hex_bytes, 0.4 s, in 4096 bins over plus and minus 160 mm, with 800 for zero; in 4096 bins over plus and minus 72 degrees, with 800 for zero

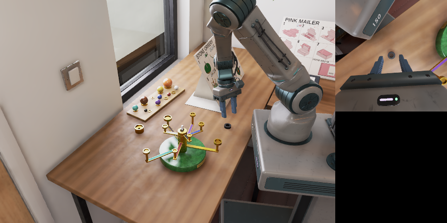R 236 680 934, 14 97 -22, -86 0 -52, 45. Base. Camera 758, -2 58 81, 100 3 0

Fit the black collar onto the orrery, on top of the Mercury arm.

7F57FA84080080080097D800800800
